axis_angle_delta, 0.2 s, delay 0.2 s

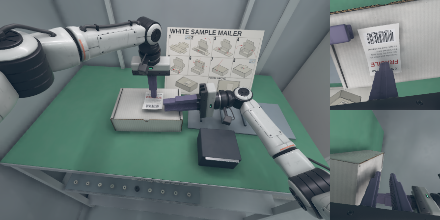R 528 -8 979, 1 99 -14, 0 14 99, 22. L 618 46 953, 11 -1 -99, 2 100 0, 0. Base. Head 0 48. Camera 148 0 1371, 67 0 -74, 0 -100 0

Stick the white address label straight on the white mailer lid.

right position: -0.2 -4.5 2.5; rotation: 0.29 0.11 0.95 0.4
left position: -2.3 -0.2 0.9
base: 0.0 0.0 0.0
